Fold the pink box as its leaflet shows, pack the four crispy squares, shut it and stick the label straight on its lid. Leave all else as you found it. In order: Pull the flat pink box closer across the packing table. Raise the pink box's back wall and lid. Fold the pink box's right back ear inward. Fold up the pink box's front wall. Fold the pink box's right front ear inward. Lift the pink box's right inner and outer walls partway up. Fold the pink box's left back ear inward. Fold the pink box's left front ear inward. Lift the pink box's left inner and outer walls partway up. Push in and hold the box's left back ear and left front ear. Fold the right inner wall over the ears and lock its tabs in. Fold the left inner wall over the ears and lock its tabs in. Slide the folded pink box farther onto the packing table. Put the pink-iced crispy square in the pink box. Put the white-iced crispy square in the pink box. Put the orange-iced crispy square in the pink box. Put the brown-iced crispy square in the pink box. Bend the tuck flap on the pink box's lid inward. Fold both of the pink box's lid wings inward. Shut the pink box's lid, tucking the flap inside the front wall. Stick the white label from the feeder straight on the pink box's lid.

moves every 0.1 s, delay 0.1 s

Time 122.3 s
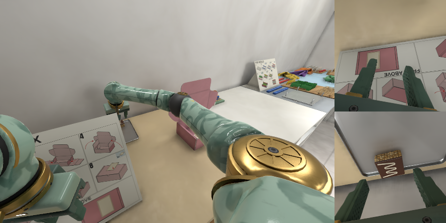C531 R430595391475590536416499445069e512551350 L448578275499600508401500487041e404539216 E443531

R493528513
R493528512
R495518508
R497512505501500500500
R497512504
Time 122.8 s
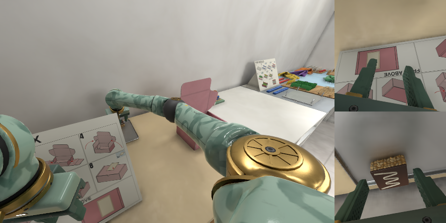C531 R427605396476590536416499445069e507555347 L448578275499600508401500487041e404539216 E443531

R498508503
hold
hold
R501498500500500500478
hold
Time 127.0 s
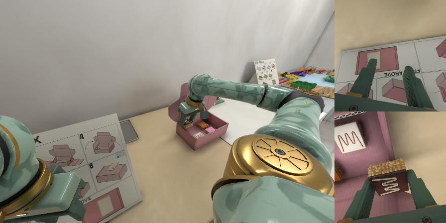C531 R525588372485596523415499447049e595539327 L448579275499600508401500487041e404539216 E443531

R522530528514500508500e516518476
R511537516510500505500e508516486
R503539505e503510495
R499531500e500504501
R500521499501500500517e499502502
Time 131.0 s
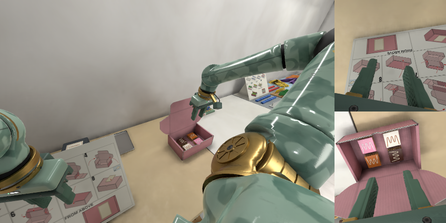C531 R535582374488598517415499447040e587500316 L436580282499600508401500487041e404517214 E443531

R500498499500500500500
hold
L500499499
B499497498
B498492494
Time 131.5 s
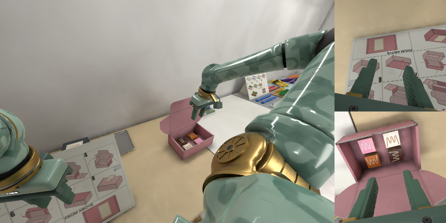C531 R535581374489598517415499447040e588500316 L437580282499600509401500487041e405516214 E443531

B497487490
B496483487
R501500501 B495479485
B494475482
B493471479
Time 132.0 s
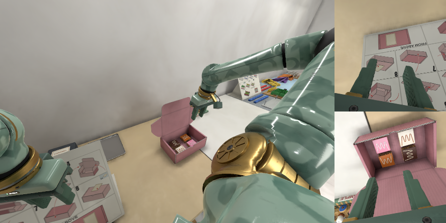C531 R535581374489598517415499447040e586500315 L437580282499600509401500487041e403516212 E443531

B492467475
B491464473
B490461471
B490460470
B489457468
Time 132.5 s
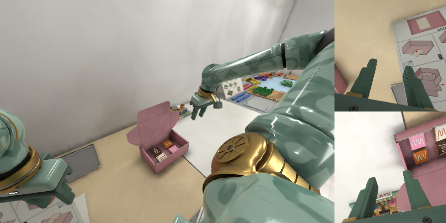C531 R535581374489598517415499447040e585500315 L437580282499600509401500487041e403516211 E443531

B489456468
B488454467
B488454466
B488454465
B488455466
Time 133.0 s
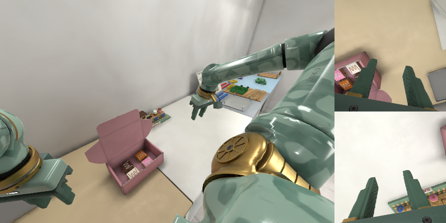C531 R535581374488598517415499447040e584500314 L437580282499600508401500487041e402516210 E443531

B488455467
B489456468
B489458468
B490461470
B491463473
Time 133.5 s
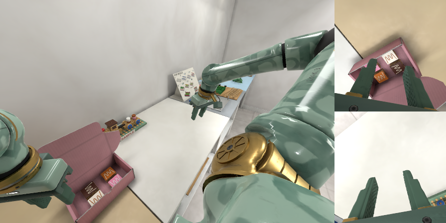C531 R535581374488598517415499447040e587500315 L436580282499600508401500487041e404516213 E443531

B492466475
B492469477
B493473479
B494476482
B495480486
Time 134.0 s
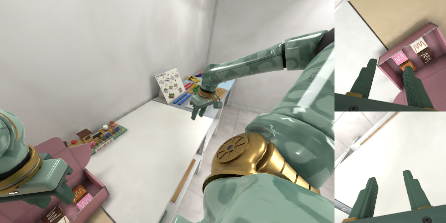C531 R535581374488598517415499447040e586500315 L436580282498600508401500487041e403516212 E443531

B497485490
B498490492
B499494495
hold
hold
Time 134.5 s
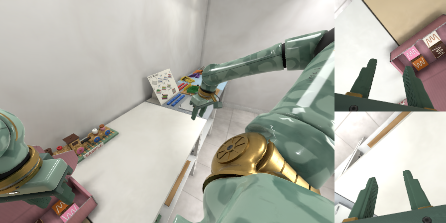C531 R535581374488598517415499447040e587500315 L436580282499600508401500487041e404516213 E443531

hold
E506501
E526505
E557510
E591515
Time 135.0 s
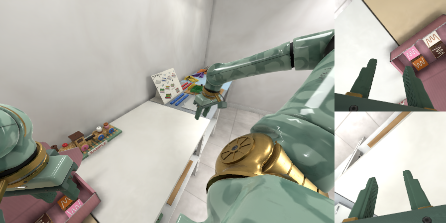C531 R543581372489598518412499452040e592500311 L440580286499600509400500492041e403516219 E446532

E619519
E637522
E642523
E633522
E611518
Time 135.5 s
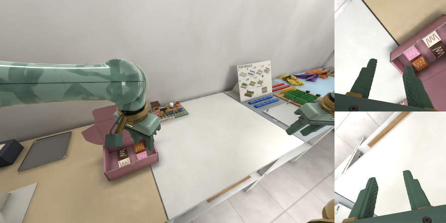C538 R628578308504598520402499522040e624497230 L493577312505600507420500560041e422514286 E487539

E578513
hold
hold
hold
hold
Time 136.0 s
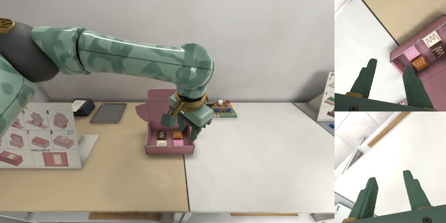C541 R644577272509598519412499547040e620496197 L515576311507600506439500579041e440513305 E503541

hold
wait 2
Re502506497
Re507517491
Re510526488
Re511529489
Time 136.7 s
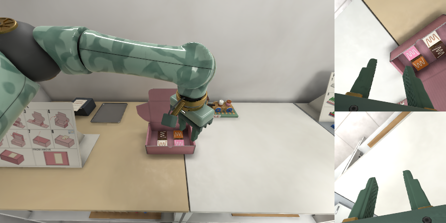C541 R644577271509598519412499547040e622503194 L515576311507600505439500579041e440513305 E503541

Re510530491
R499500500e509530491
Re509531495
Re508530496
Re507528498
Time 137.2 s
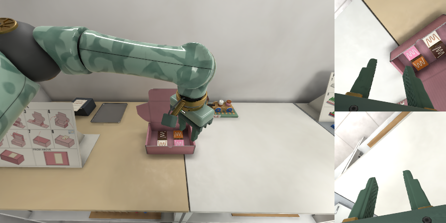C541 R644577271509598519412499547040e626516190 L515576311507600505439500579041e440513305 E503541

Re506526500
hold
hold
R499500500
hold
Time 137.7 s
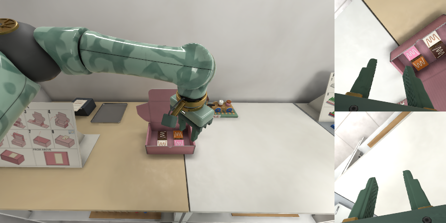C541 R644578271510598519412499548040e628526189 L515576311507600505439500579041e440513305 E503541

hold
R481499514500494501500 L493496506500502500500
R462500529501489501500e511505523 L485493513500504499500
R449501538501485500500e515509533 L479492519500505498500
R445500542502483501500e516511542 L478491520500506498500
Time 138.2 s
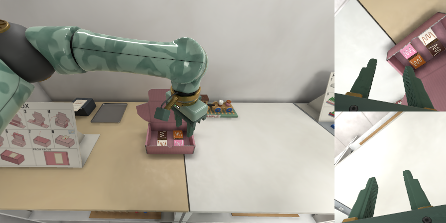C541 R631578281506598521406499535040e632527198 L510574316508600505443501582041e434514305 E503541

R441501545502481501500e516515554 L478489521501506498500
R439502547502480501500 L477490523501507499500
R437502550502478501500 L476490526501508498500
R436502551502477502500 L476490527500508498500
R437502551502476502500 L477491526500508498500
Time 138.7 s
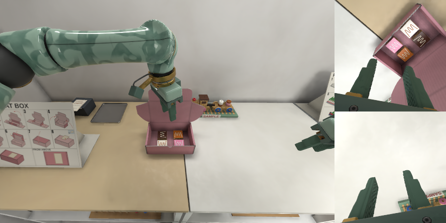C541 R598579307496597524400497497040e637539233 L498568329513599504455502589041e422517304 E503541

R439502551502474501500e482523575 L479491526501508498500
R442503549503473501500 L480492527501508498500
R445503548503473501500 L481493527501509498500
R450503545502474502500 L484494526501509498500
R455503543502474502500 L486494525501509497500
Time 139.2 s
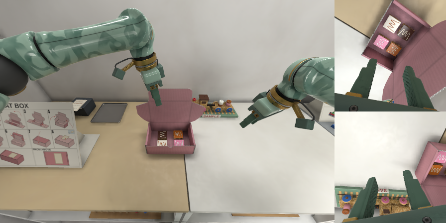C541 R568580333483596521413495450040e623549269 L488565343518598503470503595041e417521304 E503541

R461503540503474501500 L488496524501509497500
R466503537504474501500 L490497524501508498500
R471504534503475502500 L493498523501508498500
R476504531503477501500 L496499521501508498500
R481503528503478501500 L497500520501507498500
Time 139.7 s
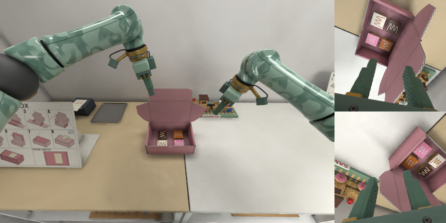C541 R550582352472595514445496416040e603554288 L483563356522597500486503599041e421525306 E503541

R486503525503479501500 L498501518501507498500
R490503521502480501500 L499501516501507498500
R493503518502482501500 L501501514501506499500
R496503515502485500500 L502501512501505499500
R499502512502487500500 L502501510501504499500
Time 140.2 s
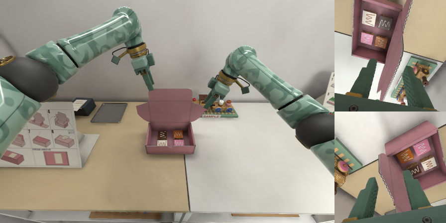C541 R544584362467594506475497403040e591553295 L483564364525597498497503600041e428527307 E503541

R500500507 L501501506
R501500502501498500500
hold
hold
R500499499
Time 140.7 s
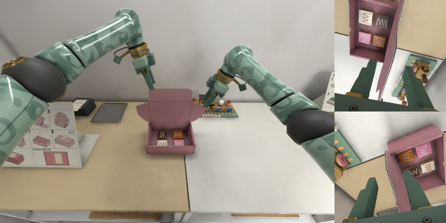C541 R543584365466594504484499401040e586552297 L483565367526597498500502600041e432527308 E503541

hold
R498505500500499500495 L501506499500500500494
R494515501 L504518499
R491522502500498500492 L506528500499500500495
R491523503501498500500 L507531500
R493518502501498500470 L505523500500499500470
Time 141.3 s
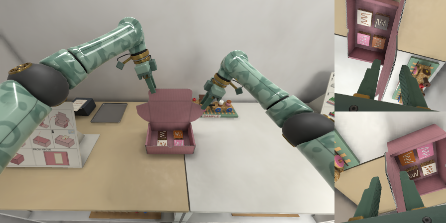C541 R541590365466594503486499401030e584555297 L485572367526597497500503600030e432531308 E503541

R497508500 L503510499500500500500
hold
hold
L501502499505499500500
L500502497515499500500
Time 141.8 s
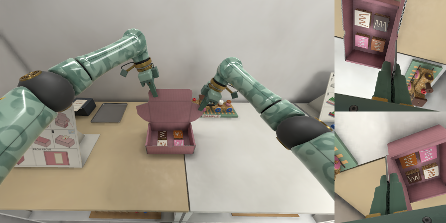C541 R540594366466594504488499401002e582557297 L486577367526597498500503600002e430535309 E503541

L500503495524499500500
L499504494530499501500
L499506494534499501500
L499507494537499501500
L499509494540499501500
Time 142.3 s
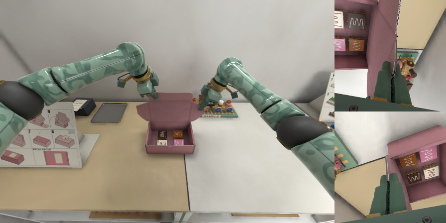C541 R540594366466594504488500401002e582557297 L486578364526588539500459591003e411539304 E503541

L499510495542499501500
L499511496542499501500
L499511498541499501500
L499511499540498501500e502543487
L498510500539498501500e508538489
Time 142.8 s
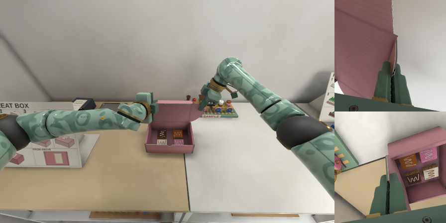C541 R540594366467594504487500401002e582557297 L486582360527534590500406535003e401559296 E503541

L498509501538497501500e513535491
L498508502536497501500e519531494
L499506502533497501500e522526497
R500501498 L499504502528497501500
L499502501517497501528
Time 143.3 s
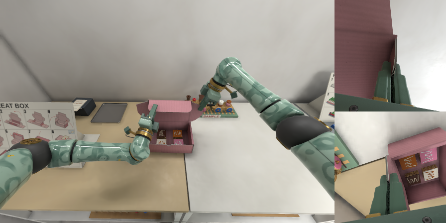C541 R539594366467594504487500401002e582557297 L486587360527469591499405468002e407576292 E503541

L498498500498498500500
L496495498482498500500
L494495496473498500500
L490494496470499500500e475476500
L486493496468500499500e473469500
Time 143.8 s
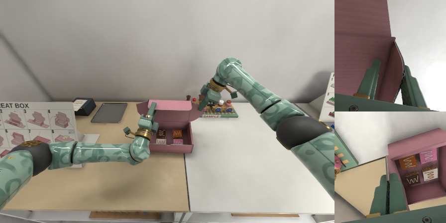C541 R539594366467594505488500401002e582557297 L485586360525476594500403475031e405575291 E503541

L481491496467500499500e473465499
L478491495468500499500e473462497
L477491495470501500500
L478491497474500500500
L481495500476500499503
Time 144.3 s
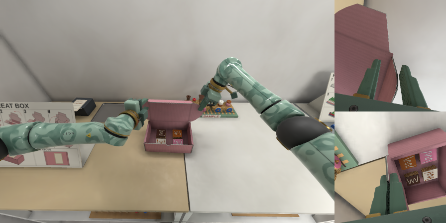C541 R539594366466594504488500401002e582557297 L474581358525531592500405532030e391557290 E503541

L486502505474501498500
L489507508471502498504
L491508509470502498500
L492508508470501498504
L492507507470501497500
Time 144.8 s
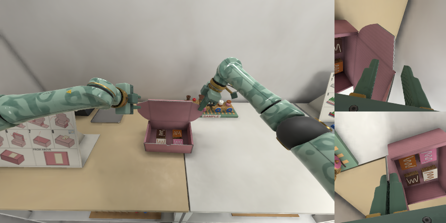C541 R539594366466594504488500401002e582557297 L466583361528573562499436577040e389540291 E503541

L491506507471502497500
L492505506471502497500
L492505506470502498505
L492504506470502498500
L494502504476502498500
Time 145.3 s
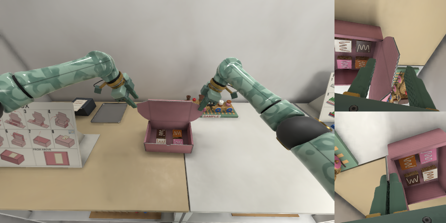C541 R540594366466594504488500401002e582557297 L462586365532593520500479598045e399537298 E503541

L497501502
L499500500497499500500
hold
hold
hold
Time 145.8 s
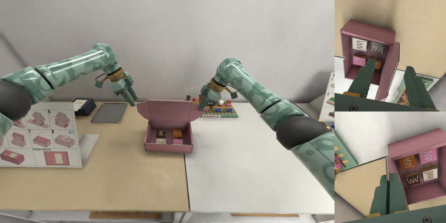C541 R540594366466594504488500401002e582557297 L460587367534594498501501600045e408536303 E503541

hold
L499500500
hold
L500500500
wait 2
L504505505501502499500
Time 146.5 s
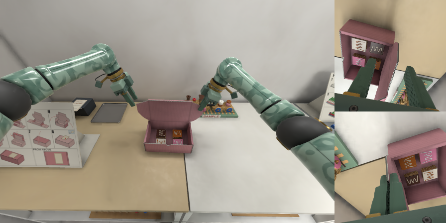C541 R539594366466594504488500401002e582557297 L460587367534594499501501600045e408537303 E503541

L507510508501504499495
L508514506
L507515502500501500490
L506516500
L505515500501500500460
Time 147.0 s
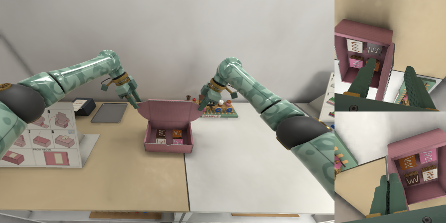C541 R539594366466594504488500401002e582557297 L463593369535594498505501600035e413540305 E503541

L503509499501500500465
hold
hold
R500501499499502501500 L501500499500498501500
R498501495499511501500 L502500496500488501500
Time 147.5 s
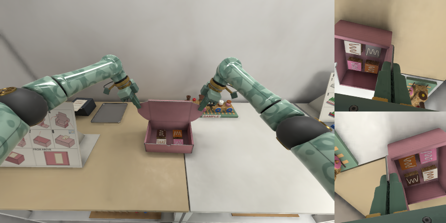C541 R540594366467594504487500401002e582557297 L464596369535594499504500600002e413542305 E503541

R497501491500521501500 L502500491500477501500e477492492
R494501487500530501500 L504500487500468501500e473487489
R491501486499535501500 L506500485499462500500e477485489
R488501486499539501500e512506492 L509500484499457500500
R485501486499542500500e505503496 L511500484498455500500
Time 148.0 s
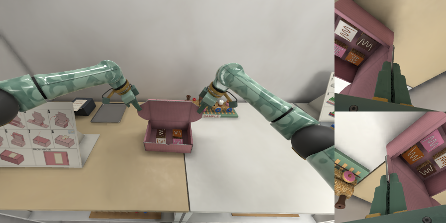C541 R537594361472594520442500418002e591561293 L465596364531594517453499588002e402538300 E503541

R483501488500543500500 L514500485498454500500
R482501490500543500500 L517500488498454500500
R482501494500540500500 L518499491498457500500
R482501496500537500500 L517499493498460499500
R484501499500531500500 L515499496498466499500
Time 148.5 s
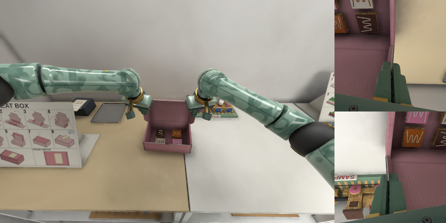C541 R530594356494594533401500484002e589559294 L473597358507594534403499524002e407527302 E503541

R487501500501525500500 L513499498499473499500
R491501500501514500500 L509499499499485499500
L504499499499495499500
hold
hold
